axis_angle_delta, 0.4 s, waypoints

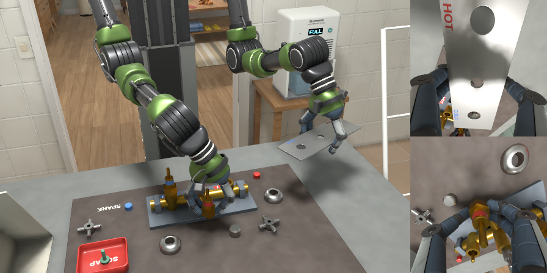R 668 4 81, -1 -4 -100, -42 -91 4, 25, tips 0 -21 145, 12 22 146, -12 20 146. L 576 328 153, -1 0 -100, 92 40 -1, 56, tips 0 38 145, 12 -35 146, -12 -35 146. Base. Camera 1346 -131 693, -84 17 -51, 22 98 -4

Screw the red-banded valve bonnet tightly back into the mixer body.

right position: -3.2 2.4 2.8; rotation: 0.01 0.01 1.00 27.9; gripper: 1.0; thumb: 0.0 1.0 -0.3; index: 0.0 -0.9 -0.3; middle: 0.0 -0.8 -0.2
left position: 0.0 0.0 0.1; gripper: 4.1; thumb: 0.0 -0.8 -0.1; index: 0.0 0.5 -0.1; middle: 0.0 0.4 0.0
base: 0.0 0.0 0.0
